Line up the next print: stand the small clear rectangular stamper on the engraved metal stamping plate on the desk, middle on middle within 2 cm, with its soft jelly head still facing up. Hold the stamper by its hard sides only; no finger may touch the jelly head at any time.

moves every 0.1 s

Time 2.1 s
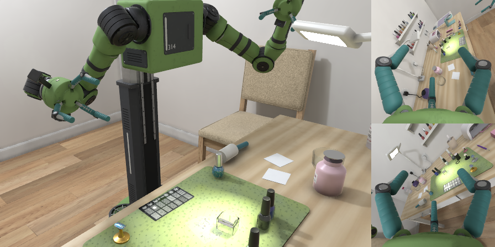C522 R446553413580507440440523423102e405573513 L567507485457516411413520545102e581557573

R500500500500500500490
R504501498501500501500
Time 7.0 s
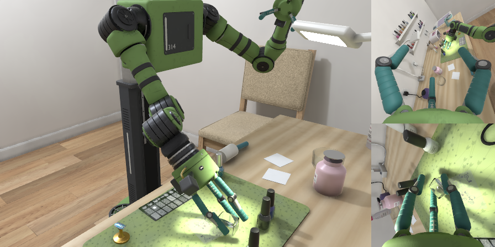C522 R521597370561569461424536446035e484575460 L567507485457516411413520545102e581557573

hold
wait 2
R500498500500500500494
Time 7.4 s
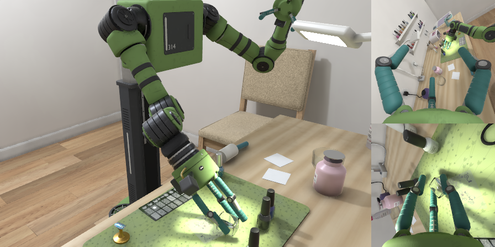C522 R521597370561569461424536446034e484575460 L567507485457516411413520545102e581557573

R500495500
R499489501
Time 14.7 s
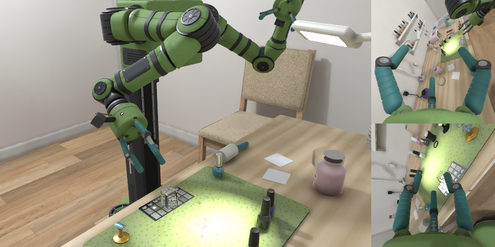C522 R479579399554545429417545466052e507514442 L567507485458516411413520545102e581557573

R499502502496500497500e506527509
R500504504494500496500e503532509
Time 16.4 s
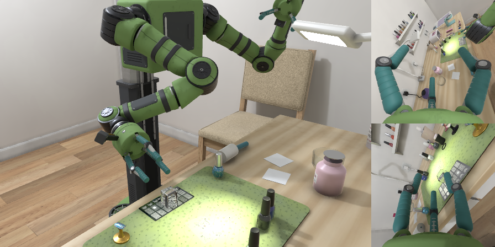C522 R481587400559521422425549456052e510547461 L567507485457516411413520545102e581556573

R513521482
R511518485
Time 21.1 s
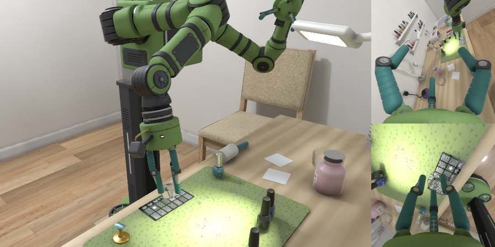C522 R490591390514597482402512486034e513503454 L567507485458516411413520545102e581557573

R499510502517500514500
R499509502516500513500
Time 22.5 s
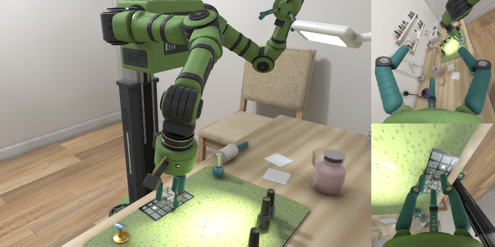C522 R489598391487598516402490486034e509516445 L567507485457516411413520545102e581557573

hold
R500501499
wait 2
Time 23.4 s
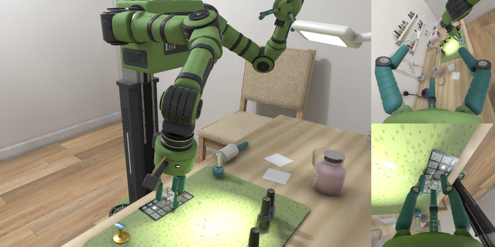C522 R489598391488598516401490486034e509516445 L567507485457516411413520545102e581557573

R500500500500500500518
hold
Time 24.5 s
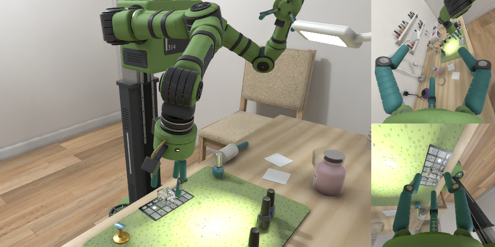C522 R489587391488598516401490486052e510511447 L567507485457516411413520545102e581557573

R500449500e500471506
R500459500e499475505
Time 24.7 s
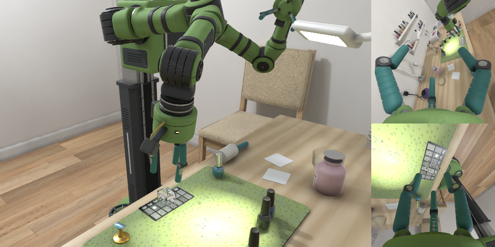C522 R489578391488598516401490486052e510506448 L567507485457516411413520545102e581557573

R500474500
R500487500
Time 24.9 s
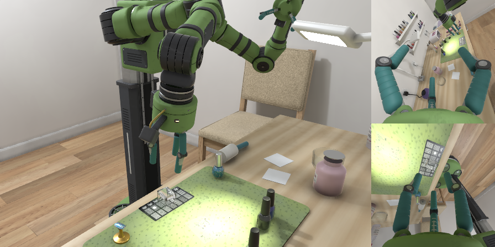C522 R489574391488598516401490486052e510503449 L567507485457516411413520545102e581557573

hold
R500499500
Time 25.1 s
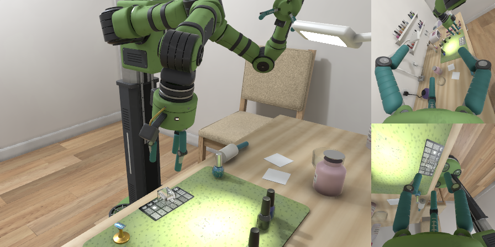C522 R489573391488598516401490486052e510502449 L567507485457516411413520545102e581557573

hold
hold
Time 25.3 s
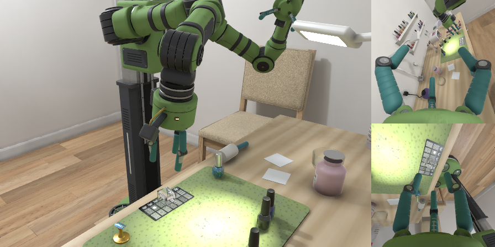C522 R489573391488598516401490486052e510502449 L567507485457516411413520545102e581557573

hold
hold
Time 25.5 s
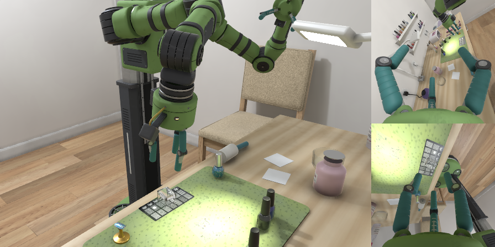C522 R489573391488598516401490486052e510502449 L567507485457516411413520545102e581557573

hold
hold
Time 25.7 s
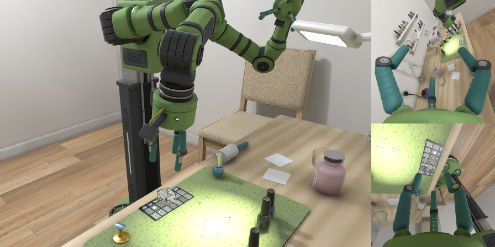C522 R489573391488598516401490486052e510502449 L567507485457516411413520545102e581557573

done
